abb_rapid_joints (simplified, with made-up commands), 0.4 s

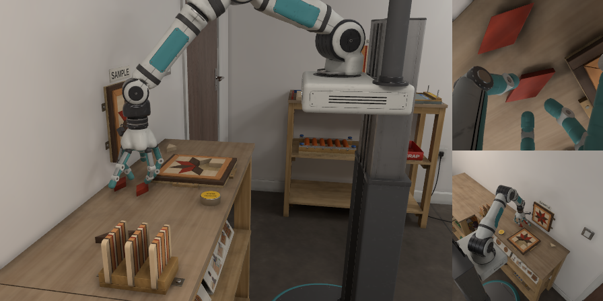R joints -25 59 80 0 41 -155, 623 261 48, 0 0 -100, -100 0 0, 45, tips 0 -30 147, 113 -37 129, 18 25 146, -18 24 147, -113 -37 129. Torso joints 844. Base. Camera 185 1283 465, 17 -94 -30, -98 -18 0
MoveAbsJ [-24.8,58.8,80.1,0.0,40.8,-154.9], v10, fine, tool0;
g_MoveTo 44.8;
Set_thumb [0.0,-30.5,146.6];
Set_index [112.6,-36.8,128.9];
Set_middle [18.0,24.7,146.5];
Set_ring [-17.7,24.5,146.8];
Set_little [-112.7,-36.5,129.0];
Set_torso [843.9];
Set_base [0.0,0.0,0.0];

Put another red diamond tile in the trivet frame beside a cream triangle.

MoveAbsJ [-24.7,60.5,79.4,0.1,39.7,-154.8], v40, fine, tool0;
g_MoveTo 44.9;
Set_index [112.6,-36.2,128.9];
Set_middle [18.0,24.9,146.4];
Set_ring [-17.8,24.5,146.7];
Set_little [-112.2,-36.1,129.5];
